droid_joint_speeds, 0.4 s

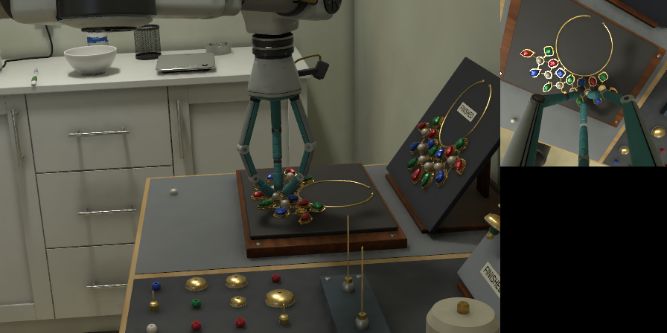R joints 101 26 -103 82 -84 80 -34, 583 -37 57, 0 0 -100, -2 -100 0, 17, tips 0 -15 200, 13 8 199, -13 8 199. Torso joints 292. Base. Camera 569 -1212 489, -2 95 -32, 100 1 -4

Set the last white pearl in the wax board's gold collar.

[0.05, -0.19, 0.01, 0.42, -0.02, -0.01, 0.13, 0.90, 0.000, 0.000, 0.000, 0.003, 0.000, 0.002, 0.000, 0.000, 0.000, -0.002, 0.000, 0.000, 0.000]
